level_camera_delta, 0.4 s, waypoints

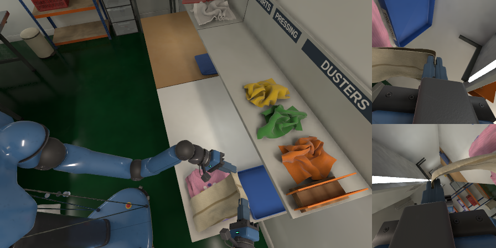R 193 735 90, 20 23 95, -47 87 -11, 3. L 169 736 216, 87 45 -21, 48 -87 10, 5. Base. Camera 1002, -3 86 51, 100 3 0

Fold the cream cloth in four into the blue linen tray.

R523528512501503489502 L523528513501500489498 B500500500
